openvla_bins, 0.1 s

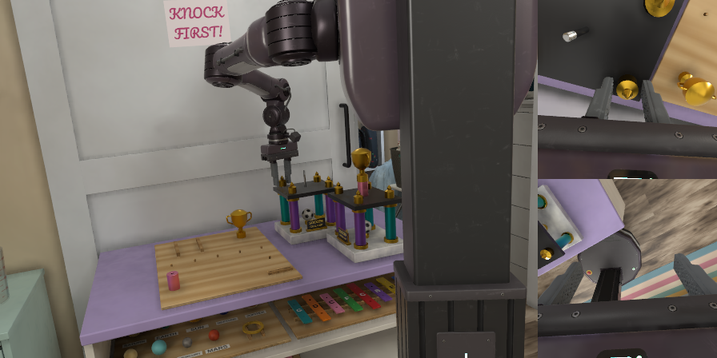R 504 -151 1087, 9 97 20, 99 -7 -14, 110. L 42 5 1348, 9 97 20, -86 18 -47, 34. Base. Camera 459, -9 -97 -21

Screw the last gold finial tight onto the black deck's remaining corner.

128 128 128 128 128 128 255 127 128 128 127 121 127 29 128 128 128
